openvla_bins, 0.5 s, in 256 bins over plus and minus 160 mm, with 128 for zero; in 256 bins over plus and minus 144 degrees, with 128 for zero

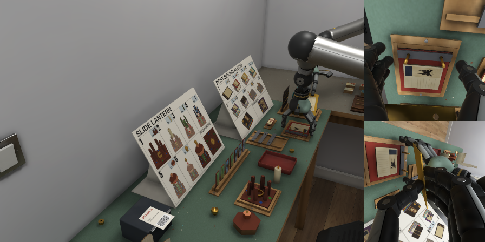R 573 -130 1473, -29 87 -40, -11 -45 -89, 0, tips 0 -9 145, 23 6 147, 0 6 147, -23 7 147. L 523 28 1460, 6 88 46, -86 -19 47, 102, tips 0 62 146, 23 -67 146, 0 -58 148, -23 -67 147. Base. Camera 785, -5 -88 -47

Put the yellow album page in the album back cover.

120 139 125 120 138 131 0 128 128 128 128 128 128 128 128 128 128 127 127 128 71 104 143 131 120 230 128 131 127 128 128 128 128 125 127 128 128 128 128 128 128
